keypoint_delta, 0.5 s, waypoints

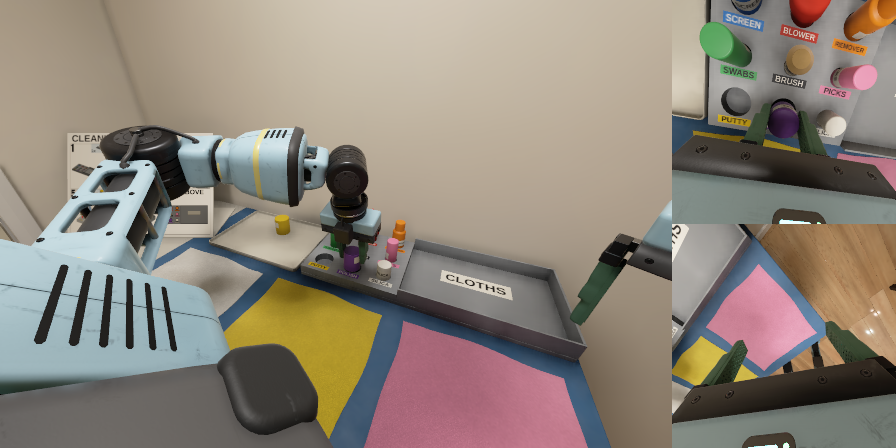R 284 205 131, 0 100 0, 57 0 -82, 110. L 38 343 461, 9 98 19, 90 0 -44, 37. Base. Head 55 30. Camera 408, 0 50 87, 100 0 0

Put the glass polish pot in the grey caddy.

R500500500 L501500502496500500504501496 E500500
